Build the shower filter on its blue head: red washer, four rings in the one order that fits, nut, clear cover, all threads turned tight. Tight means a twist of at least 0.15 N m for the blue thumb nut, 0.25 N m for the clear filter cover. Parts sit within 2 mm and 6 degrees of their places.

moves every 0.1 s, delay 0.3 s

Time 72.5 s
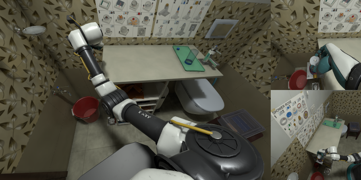C551 R436589397447584513523500597023t514521624i515573625m506545563r490543556l478541551e487591306 E466545

Rt501510498i501489498
R500498499t500503500i500496500
Rt500499500i500501500
R499497498t500497500i500503500
R499495498t500495500i500505500
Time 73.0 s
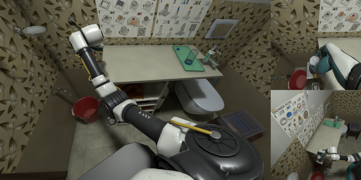C551 R436589398447584513523500597024t514520624i515573625m506545563r490543556l478541551e487591306 E466545

R499493498t500494500i500506500m500499505r500498504l500499502
R500492499500500500500t500496500m500498507r500499504l501498505
R500492499t501498500m500498508r500498507l500499504
R500493499m500500506
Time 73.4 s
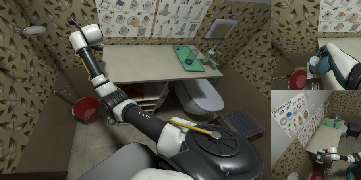C551 R436589397447584513523500597028t514517624i514576625m506545563r490543556l478541551e487591306 E466545

R500496498m500501504r500500503l500500502
Rr500500502
Rm500500502r500500502
Rm500500501l500500502
